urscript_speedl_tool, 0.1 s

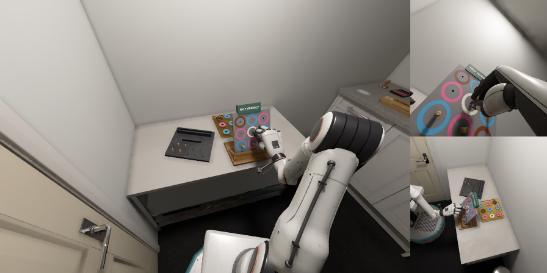R 306 620 649, -16 48 86, -11 -88 47, 0, tips 21 56 177, 34 76 178, 9 74 178, -14 59 85, -30 57 77. Base. Head 8 45. Camera 799, 0 70 71, 100 0 0

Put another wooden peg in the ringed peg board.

speedl(in_tool([0.000, 0.000, 0.000, 0.00, 0.00, 0.00]), a=5)
rq_move(255)
set_thumb([0.000, 0.000, 0.000])
set_index([0.000, 0.000, 0.000])
set_middle([0.000, 0.000, 0.000])
set_ring([0.000, 0.000, 0.000])
set_little([0.000, 0.000, 0.000])
set_base([0.000, 0.000, 0.00])
set_head([0.00, 0.00])
